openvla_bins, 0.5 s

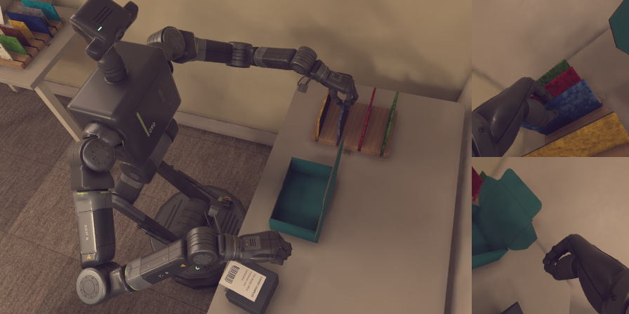R 120 246 990, 60 48 64, 80 -44 -42, 0, tips 15 41 124, 23 50 125, 6 50 125, -10 41 60, -22 40 55. L 381 -181 1330, 40 59 70, -85 -6 53, 3, tips 15 -34 125, 25 -52 126, 6 -53 124, -10 -40 64, -21 -39 57. Base. Camera 1174, -12 -54 -83

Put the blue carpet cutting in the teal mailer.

128 128 128 128 128 128 0 128 128 128 128 128 128 128 128 128 128 128 128 128 128 128 116 90 65 128 128 128 0 128 128 128 128 129 128 128 128 128 128 128 125 128 128 126 128 128 128
